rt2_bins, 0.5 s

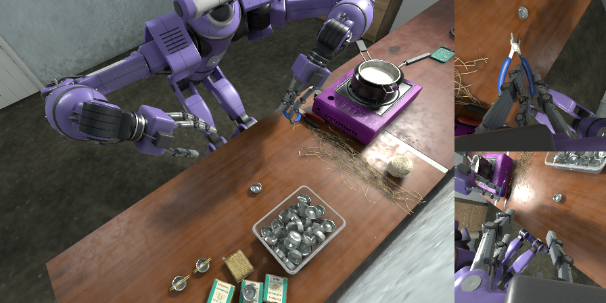R 479 -334 281, 12 69 -72, 16 -73 -67, 70. L 486 2 177, -8 -56 -83, -56 -66 50, 14. Camera 891 -485 801, -51 29 -81, 60 79 -10

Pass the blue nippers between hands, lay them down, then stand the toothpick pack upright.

0 136 183 143 200 110 135 166 134 108 174 63 143 135 234
